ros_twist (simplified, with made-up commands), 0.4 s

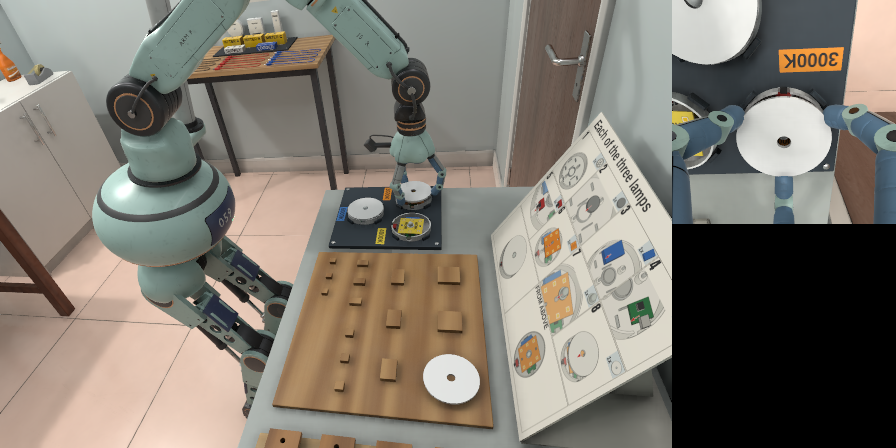R 516 59 38, -1 -1 -100, 51 86 -1, 74, tips 0 -45 146, 39 22 147, -40 23 146. Base. Camera 596 -784 617, -25 75 -61, 97 20 -14

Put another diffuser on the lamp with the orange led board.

twist: {linear: {x: 0.000, y: 0.000, z: -0.013}, angular: {x: 0.00, y: 0.00, z: 0.00}}
gripper: {position: 0.060}
thumb: {thumb_x: 0.000, thumb_y: 0.000, thumb_z: 0.000}
index: {index_x: 0.000, index_y: 0.000, index_z: 0.000}
middle: {middle_x: 0.000, middle_y: 0.000, middle_z: 0.000}
cmd_vel: {linear: {x: 0.000, y: 0.000}, angular: {z: 0.000}}
